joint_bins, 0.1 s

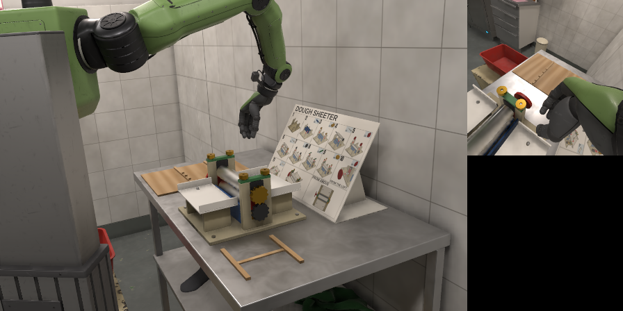R joints -55 128 83 43 98, 455 -393 216, -31 6 -95, 70 69 -18, 18, tips 14 30 124, 21 64 125, 4 63 125, -12 64 121. Torso joints 840. Base. Camera -842 -548 533, 95 15 -28, 14 -99 -6

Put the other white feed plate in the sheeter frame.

128 128 127 129 128 49 128 128 128 128 128 128 128 128 128 128 128 128 136 128 128 128
